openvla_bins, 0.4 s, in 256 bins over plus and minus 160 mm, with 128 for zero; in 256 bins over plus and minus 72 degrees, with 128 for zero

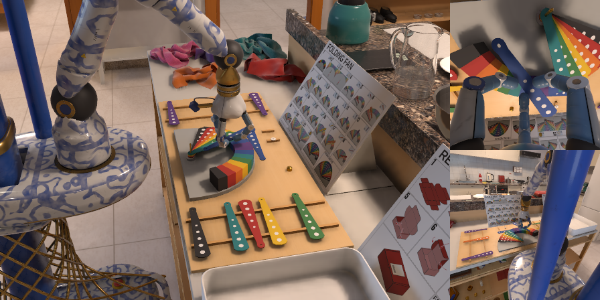R 10 -24 1343, 1 83 55, 39 -51 77, 26, tips 0 -21 132, 20 11 133, -17 8 131. Base. Camera 1573, -2 -85 -52

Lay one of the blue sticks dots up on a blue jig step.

88 114 166 129 147 141 20 128 128 128 128 128 128 128 128 128 128 128 128
